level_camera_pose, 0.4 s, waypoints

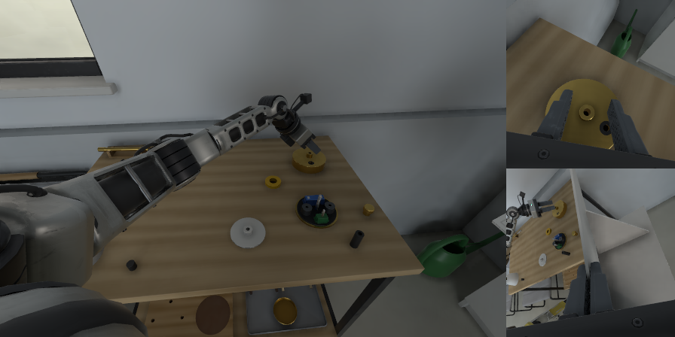R 616 90 58, -41 65 64, 87 49 5, 3. L 185 370 573, 65 71 27, 38 0 -93, 44. Base. Head 31 39. Camera 1242, 0 63 78, 100 0 0
R654523264459565564587549505003 L546592393565571527538500407044 B500500500 E500500

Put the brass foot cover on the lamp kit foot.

R654522264459565564587549506000 L546599393
